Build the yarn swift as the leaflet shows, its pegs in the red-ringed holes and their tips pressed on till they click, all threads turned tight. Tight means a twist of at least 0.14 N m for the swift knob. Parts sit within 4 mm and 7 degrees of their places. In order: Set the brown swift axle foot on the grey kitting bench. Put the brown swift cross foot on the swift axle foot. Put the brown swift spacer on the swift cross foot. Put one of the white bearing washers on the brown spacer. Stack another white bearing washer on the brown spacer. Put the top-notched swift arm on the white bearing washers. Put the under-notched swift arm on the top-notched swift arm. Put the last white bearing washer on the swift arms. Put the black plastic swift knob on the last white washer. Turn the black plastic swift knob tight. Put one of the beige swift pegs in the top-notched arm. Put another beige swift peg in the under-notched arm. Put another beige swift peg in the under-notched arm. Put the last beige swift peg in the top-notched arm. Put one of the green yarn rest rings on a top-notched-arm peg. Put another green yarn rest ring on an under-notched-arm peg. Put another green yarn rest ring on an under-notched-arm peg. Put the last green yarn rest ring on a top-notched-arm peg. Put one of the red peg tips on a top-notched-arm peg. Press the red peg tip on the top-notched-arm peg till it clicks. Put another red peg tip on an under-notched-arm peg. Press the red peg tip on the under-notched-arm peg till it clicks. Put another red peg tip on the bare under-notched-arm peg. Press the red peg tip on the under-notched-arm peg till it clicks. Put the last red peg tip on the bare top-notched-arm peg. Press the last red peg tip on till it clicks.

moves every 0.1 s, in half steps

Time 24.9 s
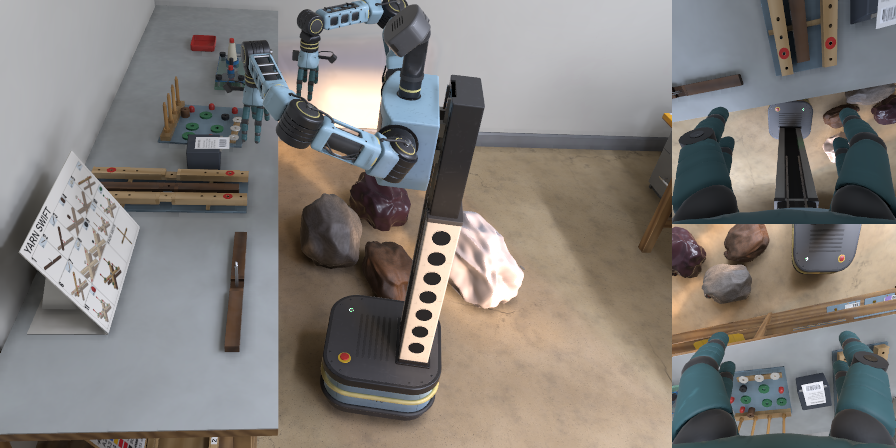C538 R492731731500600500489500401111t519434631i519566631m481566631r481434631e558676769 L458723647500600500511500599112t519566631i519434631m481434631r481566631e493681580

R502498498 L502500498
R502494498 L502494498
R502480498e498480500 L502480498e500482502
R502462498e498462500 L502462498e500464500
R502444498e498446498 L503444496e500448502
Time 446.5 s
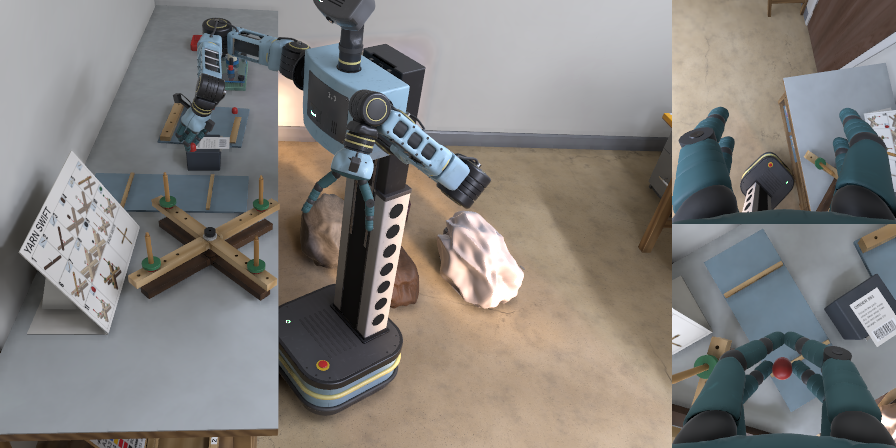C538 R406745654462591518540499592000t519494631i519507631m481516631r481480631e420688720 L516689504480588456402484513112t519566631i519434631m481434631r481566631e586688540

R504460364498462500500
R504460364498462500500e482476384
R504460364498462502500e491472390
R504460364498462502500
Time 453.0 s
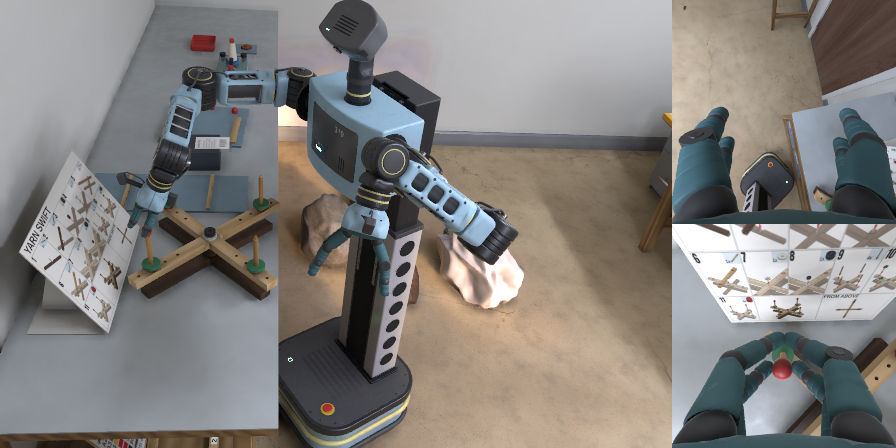C538 R398743551458591497494501600000t519494630i519508630m481516631r481480631e424687629 L522689458480588456402484513112t519566631i519434631m481434631r481566631e591688495

Rt500482501i500517501m500508500r500496500
Rt500481501i500519501m500509500r500494500
Ri500514500m500509500r500494500
Rm500505500
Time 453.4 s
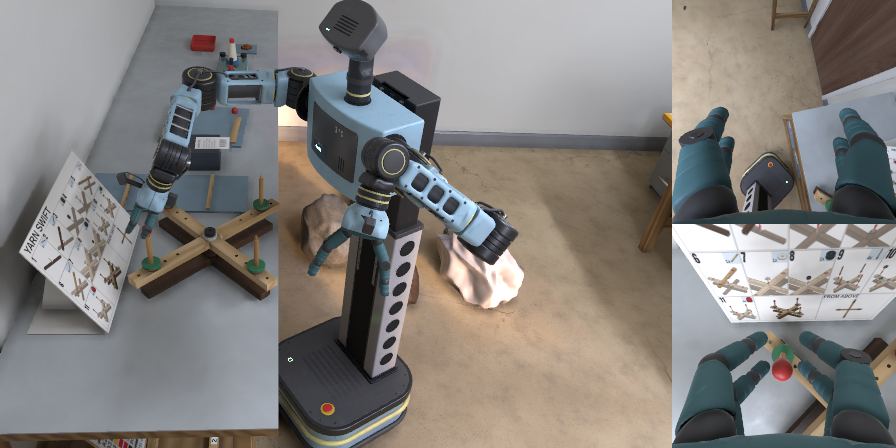C538 R398743551458591497494501600034t519475631i519525631m481525631r481475631e424687629 L522689458480588456402484513112t519566631i519434631m481434631r481566631e591688495

Rr500499500
hold
R500504502501500496500t500501500i500499500
R500512502500500490500i500499500
R500522502502500482500
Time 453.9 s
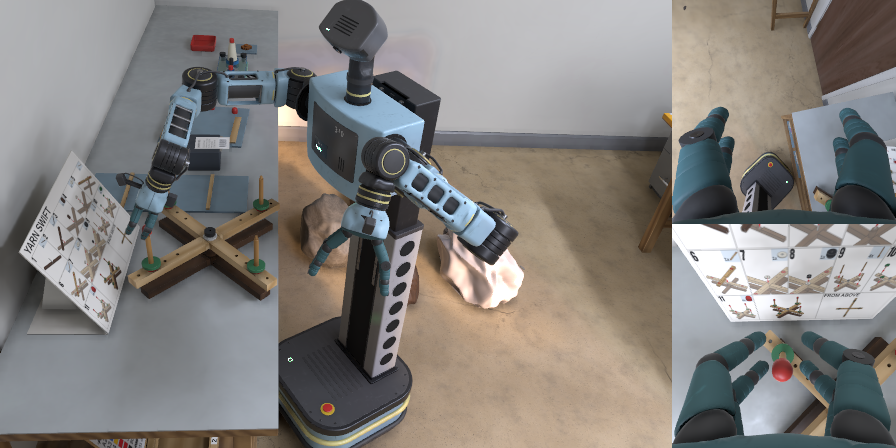C538 R398744551460591497494500600035t519474631i519526631m481526631r481474631e424688629 L522689458480588456402484513112t519566631i519434631m481434631r481566631e591688495

R498528502500500478500
R498532502501500476500
R498534502501498476500
R498534502501498476500
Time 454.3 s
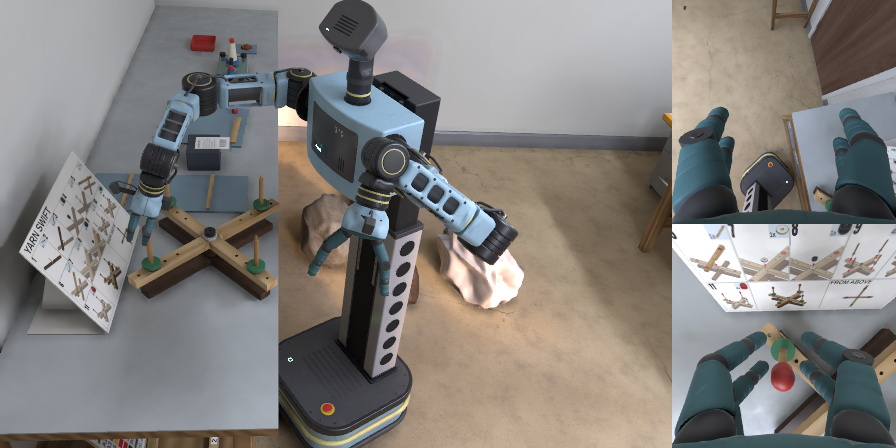C538 R398749551472596498494500600034t519474631i519525631m481526631r481474631e424691628 L522689458480588456402484513112t519566631i519434631m481434631r481566631e591688495

R498534502503500476500
R498536502502500478500
R497538504502500482500
R499538504500500488500t500506500i500495500m500494500r500506500
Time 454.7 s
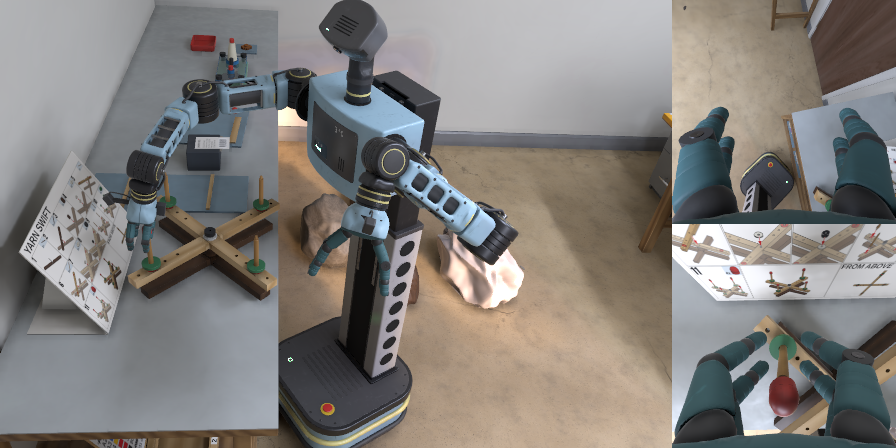C538 R397755550485599499493500600034t519474631i519525631m481526631r481474631e425695625 L522689458480588456402484513112t519566631i519434631m481434631r481566631e591689495

R499536504
R502528502t500506500i500495500
R502518502t500506500i500495500m500494500r500506500
Rt500506500i500495500m500494500r500506500
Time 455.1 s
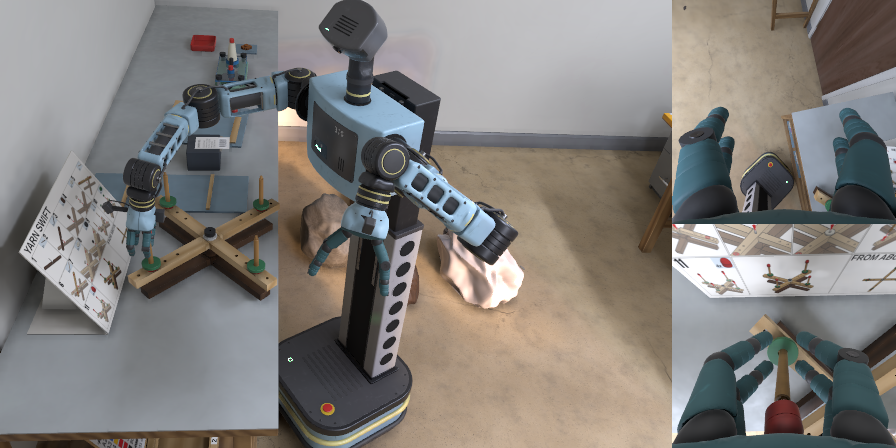C538 R397760550488599499493500600022t519481631i519520631m481520631r481480631e426697624 L522689458480588456402484513112t519566631i519434631m481434631r481566631e591689495

Rt500506500i500495500m500494500
Rt500506500i500495500m500494500r500506500
Rt500506500i500495500m500494500r500506500
Rt500506500i500495500m500494500r500506500
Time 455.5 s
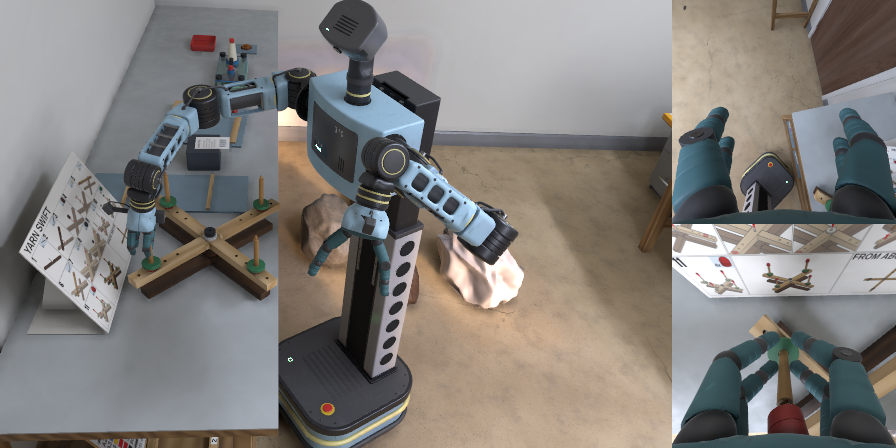C538 R397761550488599499493500600009t519489631i519515631m481514632r481486631e426698624 L522689458480588456402484513112t519566631i519434631m481434631r481566631e591689495

Rt500506500i500495500m500499500r500501500
Rt500505500i500495500r500500499
Ri500495500
Ri500495500m500499499
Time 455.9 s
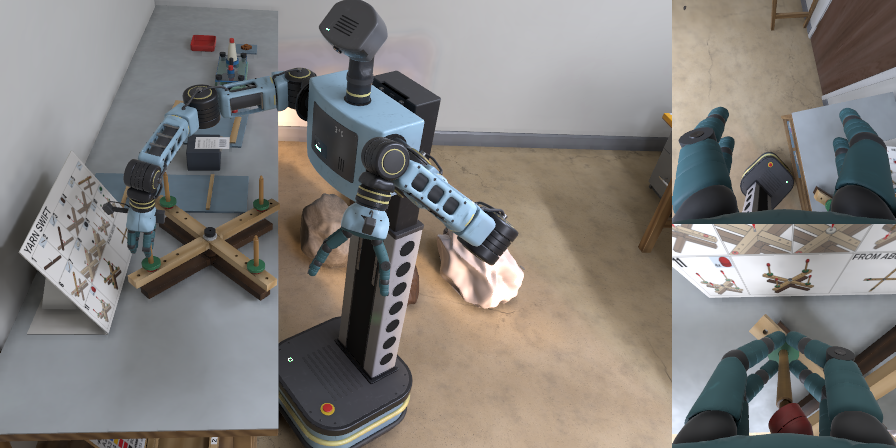C538 R397761550488599499493500600000t519495632i519509631m481513632r481486632e426698624 L522689458480588456402484513112t519566631i519434631m481434631r481566631e591689495

Ri500495500
Rt500502499i500499499m500496499r500503499
Rt500497499i500503499m500500499r500500499
Rt500487500i500512500m500507500r500493500
Rt500481500i500516500m500512500r500489500
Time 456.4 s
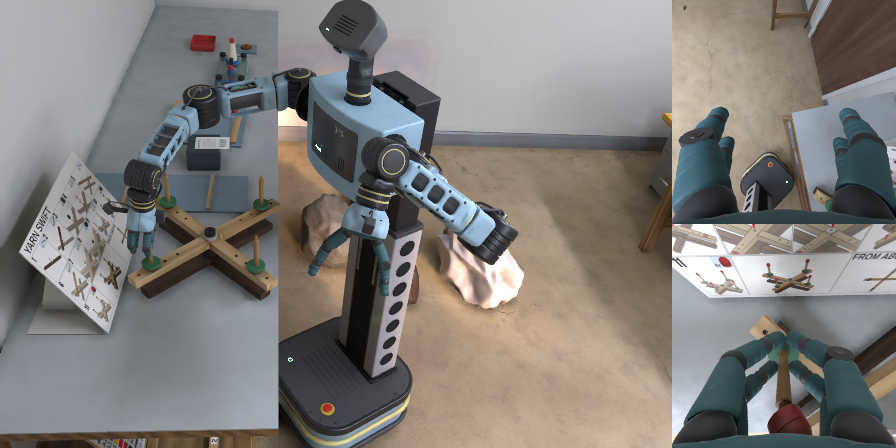C538 R397761550488599499493500600003t519491631i519511631m481514631r481485631e426698624 L522689458480588456402484513112t519566631i519434631m481434631r481566631e591688495

Rt500483500i500515500m500512500
Rr500493500
hold
hold
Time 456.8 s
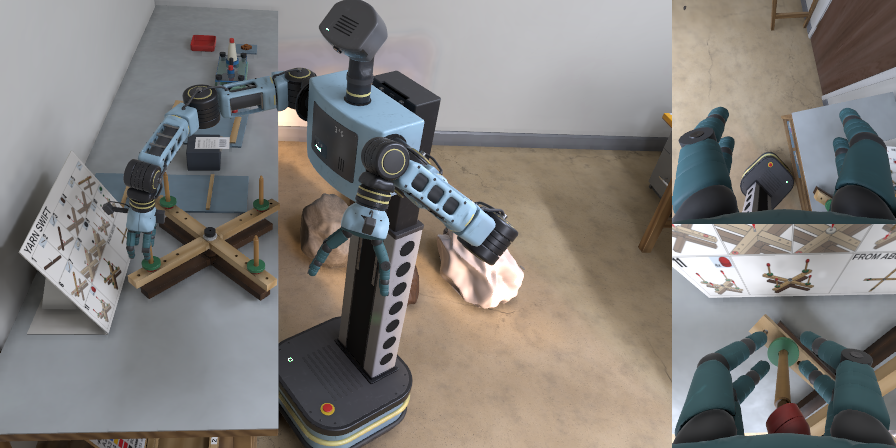C538 R397761550488599499493500600035t519475631i519525631m481525631r481475631e426698624 L522689458480588456402484513112t519566631i519434631m481434631r481566631e591689495

R501496504
R501482504
R501468504
R502470502
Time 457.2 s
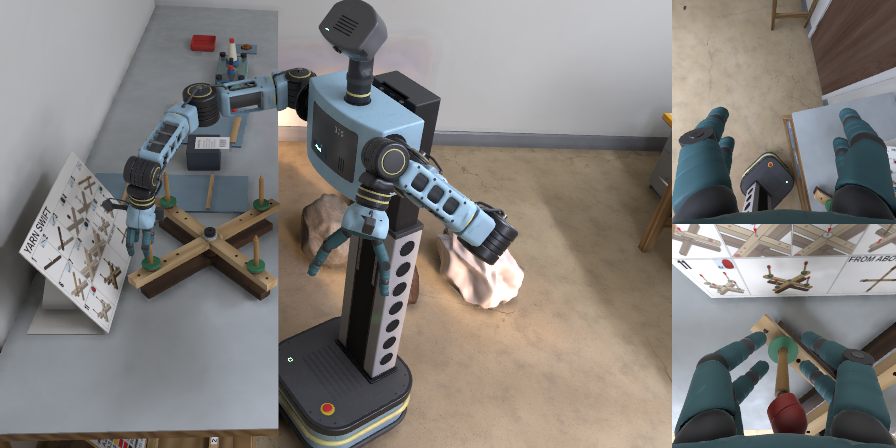C538 R397758551487599499493500600035t519474631i519526631m481526631r481474631e426697625 L522689458480588456402484513112t519566631i519434631m481434631r481566631e591688495

hold
hold
hold
hold
R499468504
